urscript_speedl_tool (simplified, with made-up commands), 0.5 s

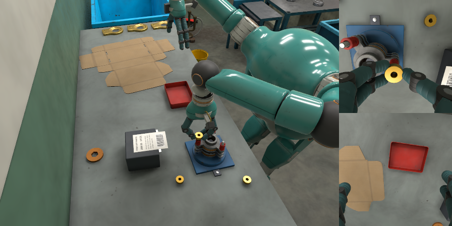R 21 444 888, 0 100 0, 39 0 -92, 126, tips 0 -75 146, 12 74 147, -12 74 147. L 86 591 505, -1 100 -1, -98 -1 -19, 16, tips 0 17 145, 12 -16 146, -12 -17 146. Base. Camera 715, -1 70 72, 100 1 0

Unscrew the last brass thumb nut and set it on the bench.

right: speedl(in_tool([0.000, 0.000, 0.000, 0.00, 0.00, 0.00]), a=5)
right: rq_move(0)
right: set_thumb([0.000, 0.000, 0.000])
right: set_index([0.000, 0.000, 0.000])
right: set_middle([0.000, 0.000, 0.000])
left: speedl(in_tool([0.004, -0.002, -0.002, 0.00, 0.00, -2.14]), a=5)
left: rq_move(252)
left: set_thumb([0.000, 0.000, 0.000])
left: set_index([0.000, 0.000, 0.000])
left: set_middle([0.000, 0.000, 0.000])
set_base([0.000, 0.000, 0.000])
